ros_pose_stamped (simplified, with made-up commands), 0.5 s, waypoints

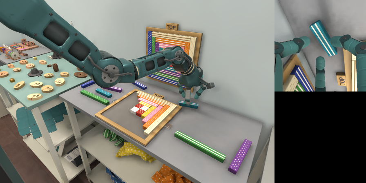R 663 89 44, 19 11 -98, -95 27 -15, 43, tips 0 -30 152, 26 15 152, -26 15 152. Base. Camera 216 -421 472, 31 80 -52, 93 -38 -3
pose: {position: {x: 0.6629, y: 0.0890, z: 0.0444}, orientation: {x: -0.605, y: 0.789, z: -0.014, w: 0.107}}
gripper: {position: 0.0430}
thumb: {thumb_x: 0.0000, thumb_y: -0.0299, thumb_z: 0.1524}
index: {index_x: 0.0257, index_y: 0.0149, index_z: 0.1522}
middle: {middle_x: -0.0258, middle_y: 0.0149, middle_z: 0.1524}
base: {forward: 0.0000, left: 0.0000, turn_left: 0.000}

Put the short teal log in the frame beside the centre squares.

pose: {position: {x: 0.6637, y: 0.0913, z: 0.0381}, orientation: {x: -0.638, y: 0.770, z: 0.003, w: 0.002}}
gripper: {position: 0.0436}
thumb: {thumb_x: 0.0000, thumb_y: -0.0303, thumb_z: 0.1523}
index: {index_x: 0.0259, index_y: 0.0148, index_z: 0.1521}
middle: {middle_x: -0.0263, middle_y: 0.0151, middle_z: 0.1523}
base: {forward: 0.0001, left: 0.0000, turn_left: 0.000}
